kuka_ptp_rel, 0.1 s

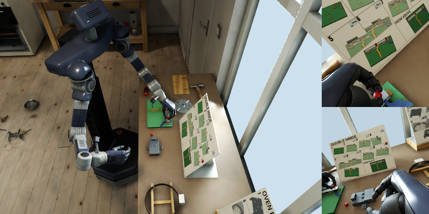R joints 86 36 -40 84 90 -103 -6, 386 -369 1040, -7 82 -57, 100 8 0, 9, tips 15 30 124, 15 64 125, 6 43 74, -10 41 66, -21 40 59. L joints 25 27 -68 99 3 -79 57, 482 20 910, -1 -19 -98, -100 -10 2, 7, tips 15 -36 125, 24 -58 125, 6 -60 125, -10 -43 56, -22 -41 51. Torso joints 651. Base. Camera 807 -908 2077, -25 63 -74, 93 37 0

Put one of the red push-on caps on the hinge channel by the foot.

R: GRIP(8.9)
L: PTP_REL {A1 0.20, A2 -0.25, A3 -0.01, A4 -0.15, A5 0.10, A6 0.31, A7 -0.14}
L: GRIP(0.0)
